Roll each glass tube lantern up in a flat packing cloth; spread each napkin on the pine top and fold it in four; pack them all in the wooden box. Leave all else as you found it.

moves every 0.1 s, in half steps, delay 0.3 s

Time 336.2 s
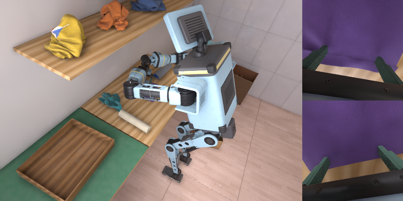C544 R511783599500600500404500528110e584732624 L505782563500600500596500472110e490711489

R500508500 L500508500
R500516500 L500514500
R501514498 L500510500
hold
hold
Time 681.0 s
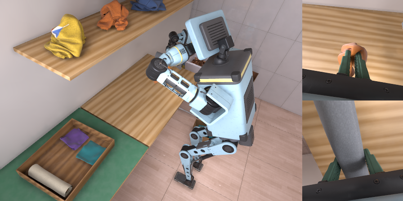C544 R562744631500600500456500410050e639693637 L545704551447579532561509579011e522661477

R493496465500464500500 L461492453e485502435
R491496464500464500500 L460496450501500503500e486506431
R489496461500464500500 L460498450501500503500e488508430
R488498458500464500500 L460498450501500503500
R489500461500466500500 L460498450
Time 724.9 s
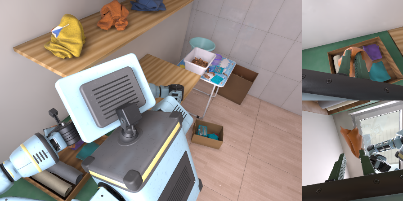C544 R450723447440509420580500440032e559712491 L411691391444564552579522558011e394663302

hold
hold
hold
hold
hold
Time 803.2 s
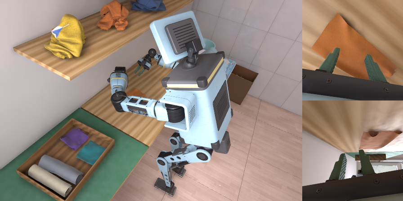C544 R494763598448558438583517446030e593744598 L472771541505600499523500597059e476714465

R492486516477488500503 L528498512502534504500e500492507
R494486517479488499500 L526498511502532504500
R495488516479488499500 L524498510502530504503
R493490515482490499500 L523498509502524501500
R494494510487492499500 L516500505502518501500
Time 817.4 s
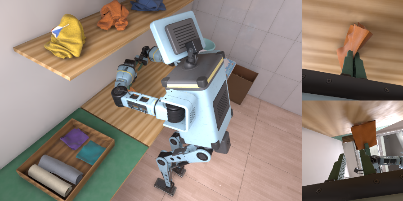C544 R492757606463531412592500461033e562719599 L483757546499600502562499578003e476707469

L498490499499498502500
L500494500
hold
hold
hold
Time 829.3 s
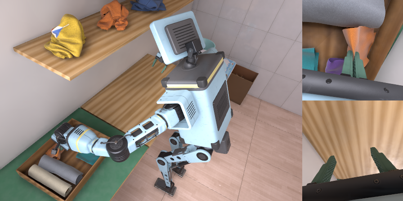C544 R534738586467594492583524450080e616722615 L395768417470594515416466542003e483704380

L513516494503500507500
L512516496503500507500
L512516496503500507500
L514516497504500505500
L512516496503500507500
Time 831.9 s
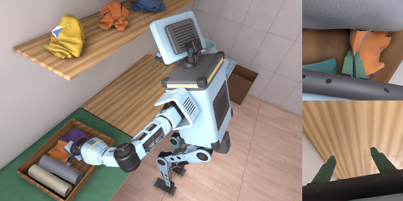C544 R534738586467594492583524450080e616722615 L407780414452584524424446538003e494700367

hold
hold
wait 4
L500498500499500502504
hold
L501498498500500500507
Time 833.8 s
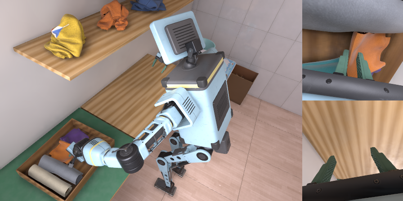C544 R534738586467594492583524450080e616722615 L412778410455587522423450539020e497696364

L521486485493500484500
L514480488494500487507
L503474490496500488500
L492468493495500490512
L483462497496500491500
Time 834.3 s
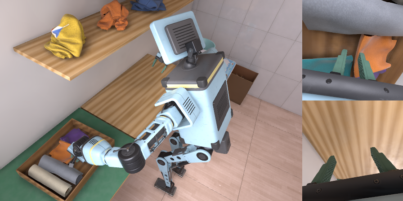C544 R534738586467594492583524450080e616722615 L417775406465592517417461541033e499693363

L478460498495500492511
L475458499495500492500
L475460499497500493510
L477460500497500493500
L480466498497500493503
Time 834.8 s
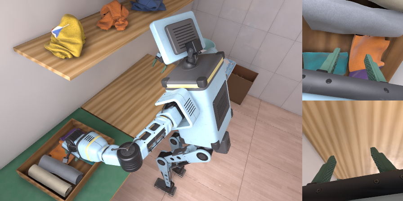C544 R534738586467594492583524450080e616722615 L414765404473595513415470543057e497694364

L487478499
L493488500499500497500
hold
L498498499
hold
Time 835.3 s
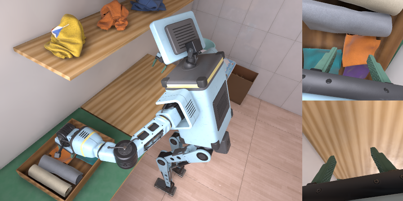C544 R534738586467594492583524450080e616722615 L409757404478597511413475544070e492696368

hold
L500500507
L502500515498500499503
L501498529
L501498540
L502498550499500497500
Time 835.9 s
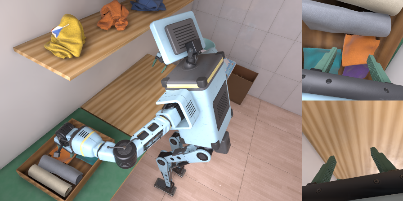C544 R534738586467594492583524450080e616722615 L409756404479597511413476544070e492697369

L504496556498500496503e479508523
L502494559498500496500e477506526
L503494560
L504498559499500497500
L504496559498500496504
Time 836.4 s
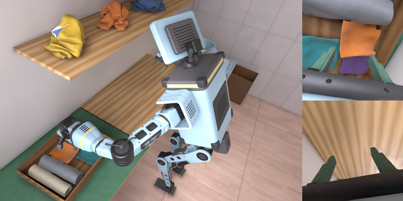C544 R534738586467594492583524450080e616722615 L409755417481598510413479544076e487699375

L502496555498500496500
L501496545
L500498531
L502498520
L503500511501500498500
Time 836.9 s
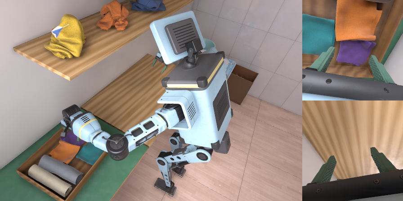C544 R534738586468594492583524450080e616722615 L411754432484598508412482544080e482702381

hold
hold
L497502498497500501500
L492506498496500500500
L485512498493500500500
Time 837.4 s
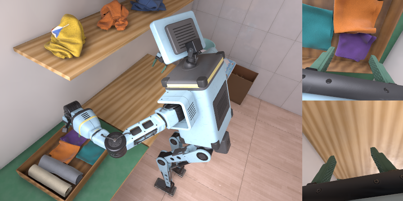C544 R534738586467594492583524450080e616722615 L411754436485598508412483544080e480703384

L480518495490500501503
L475522492488498500500
L472524492486498501500
L470524491486500501500
L469524493487500502500
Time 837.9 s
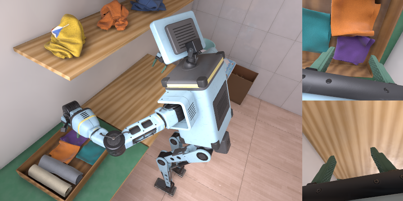C544 R534738586467594492583524450080e616722615 L408756436484599503412484545082e478704387

L470524491487500502500
L470524491486500501500
L474522493487500502500
L477518496489500503500
L484512495492500502500
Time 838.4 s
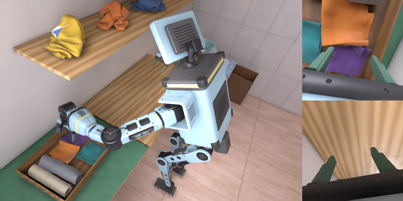C544 R534738586468594492583524450080e616722615 L400763434484598491412490546083e474707397

L490508497495498501500
hold
hold
hold
L500502496501500498495
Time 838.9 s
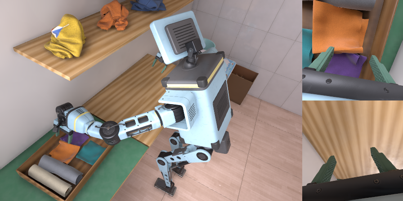C544 R534738586467594492583524450080e616722615 L394767432483597482412493546083e471709404

L501504491501500498480
L502506485502500497500
L505508480505500496481
L506512475505500496500
L506512475505500496486
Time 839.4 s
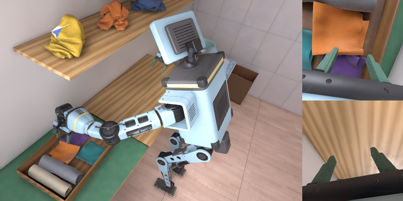C544 R534738586467594492583524450080e616722615 L394768431484597482411493546063e471709404

L505512480507500497500
L504514486507500497497
L505516491505500496500
L505518499507500497500
L505516503507500497500
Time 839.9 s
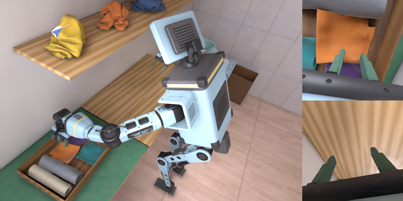C544 R534738586467594492583524450080e616722615 L396771425487598487411494546032e473709400

L505516503507500497500
L505512508
L505510510
L506506513e498496499
L507506511500500500497
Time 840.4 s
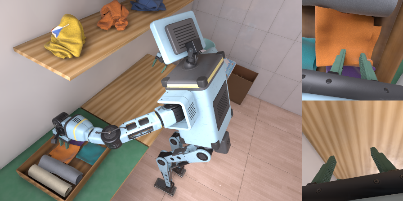C544 R534738586467594492583524450080e616722615 L397775425490599493411495545032e474712400

L505504510
L507504511
L504502509
L502502504
hold
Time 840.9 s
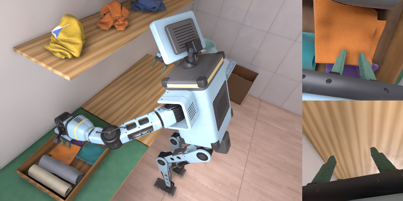C544 R534738586468594492583524450080e616722615 L399777428490599493411495545029e474711400

hold
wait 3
L498498496
L495496492
L495496490
L495496490
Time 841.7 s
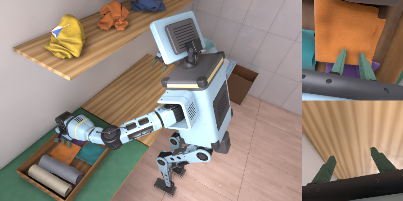C544 R534738586467594492583524450080e616722615 L399777429490599493411495545029e474712400

L493494489
L493492489
L493488491
L494484494
L495480497500500500504
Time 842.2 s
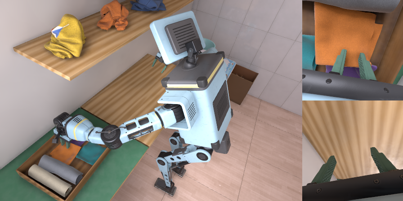C544 R534738586467594492583524450080e616722615 L398776426490599493411495545029e473711400

L497478501
L497480505500500500512
L498484515
L500488523500500500521
L500488528
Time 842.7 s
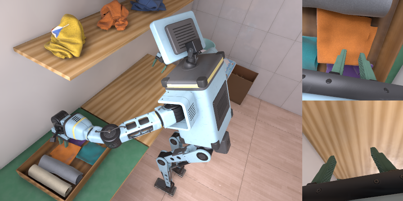C544 R534738586467594492583524450080e616722615 L396771425490599493411495545029e473709400

L500490528500500500510
L500490528
L502492524500500500503
L500494519
L499496513
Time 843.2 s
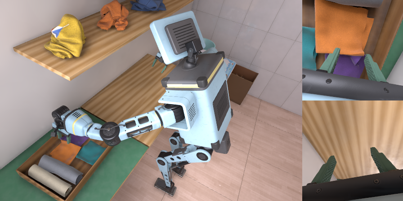C544 R534738586468594492583524450080e616722615 L396767432490599493411494545057e472708402

hold
hold
L500500500
hold
L502498501500500500503
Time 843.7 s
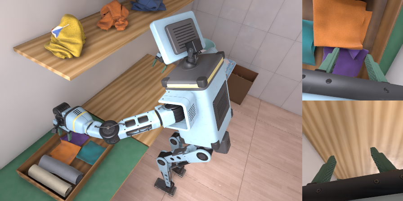C544 R534738586467594492583524450080e616722615 L396766435490599493411494545060e471708405

L503496502
L504494505500500500508
L508488510
L513480513500500500513
L516476516502500501500
L518474520502500501506
L524476522499500502500
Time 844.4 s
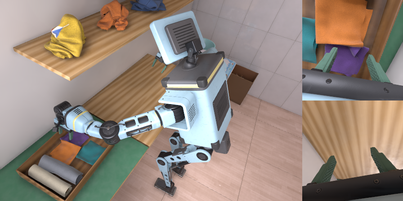C544 R534738586468594492583524450080e616722615 L398764437490599493411494545074e471708404

L527478525499500502506
L529484529501500503500e504492486
L532486533501500503504
L535486535498500503500
L535488535498500503504
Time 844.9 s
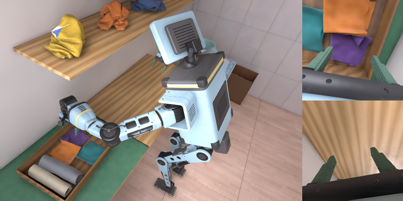C544 R534738586467594492583524450080e616722615 L405757444488599494411492545087e472706399

L531490530
L527492525499500502500
L519494519
L512496512
L506498506
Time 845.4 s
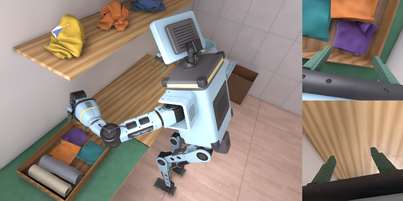C544 R534738586468594492583524450080e616722615 L413754452485599493411490545095e473706398

hold
hold
hold
L506496506502502501500
L517494510504502500503
L532490517507502500500
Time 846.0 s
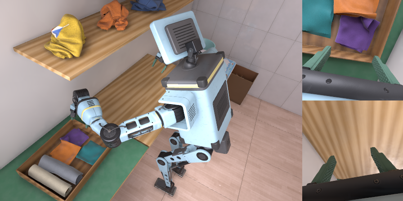C544 R534738586467594492583524450080e616722615 L415754454485599492411490545095e473706398

L542488523507502500500
L553484532510504499500
L562482537513504498500e508492479
L564480536513504498500
L564480536513504498503
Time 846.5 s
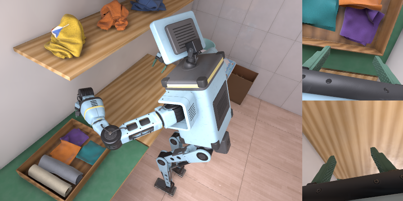C544 R534738586467594492583524450080e616722615 L423751458485599498412488547098e474706396

L566482537513504498500
L565480539513504498500
L565480539513504498500
L564480536514504499503
L564482536514504499500
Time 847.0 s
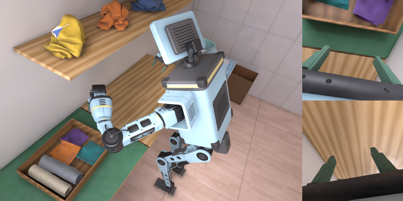C544 R534738586467594492583524450080e616722615 L441746468486598510414483548101e476705391

L564482536513506498500
L558482535511504497500
L548484529510504499500
L534490521508502498500e498496503
L522494513505502499500
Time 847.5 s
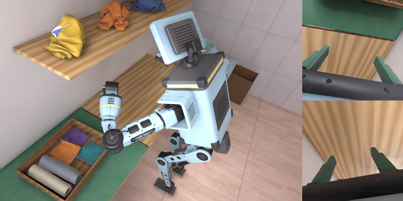C544 R534738586467594492583524450080e616722615 L459741478487597522416477550104e476706391

L510496506
hold
L500500500
hold
hold
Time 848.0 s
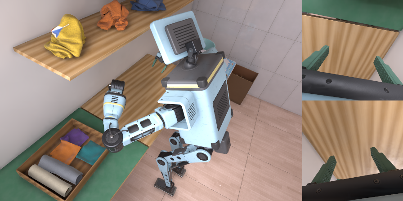C544 R534738586467594492583524450080e616722615 L466738482488595527417475550104e476706392

L500500500
hold
hold
hold
hold
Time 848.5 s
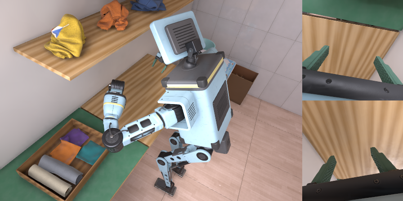C544 R534738586467594492583524450080e616722615 L466738482488595527417476550104e476706392

hold
hold
hold
hold
hold
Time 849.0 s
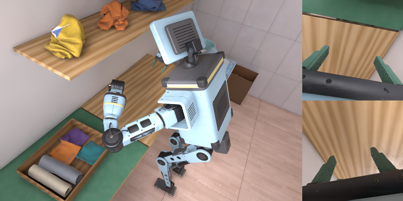C544 R534738586467594492583524450080e616722615 L466738482488595527417476550104e476706392

done
